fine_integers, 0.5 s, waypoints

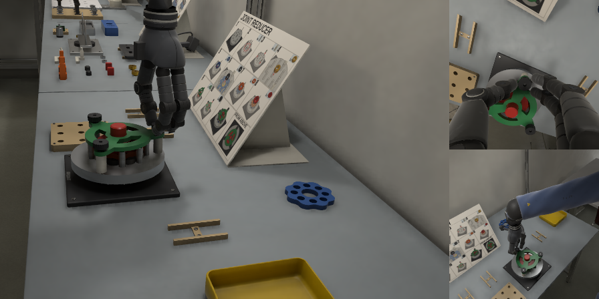R 558 -503 117, 0 0 -100, 4 -100 0, 26, tips 0 -25 176, 15 23 178, -15 24 178. Base. Camera 141 -1259 450, 56 72 -41, 81 -58 8
55832,-50326,11712,-31396,-693,-10,2557,0,-2459,17641,1517,2333,17780,-1517,2364,17806,0,0,0

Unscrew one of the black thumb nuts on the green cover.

55995,-50443,11712,-28161,13886,56,2646,0,-2519,17640,1517,2318,17772,-1517,2390,17802,-14,50,4
